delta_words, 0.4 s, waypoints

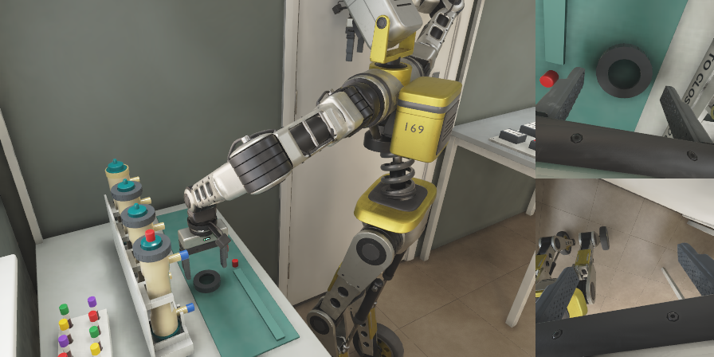R 300 277 1405, 2 100 7, 47 -7 88, 110. L -151 683 778, -1 100 0, -88 -1 -47, 85. Base. Camera 1503, 0 48 88, 100 -1 0

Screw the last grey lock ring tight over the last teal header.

R right 0 L left 2 down 38 away 1 tipright 1 B500500500
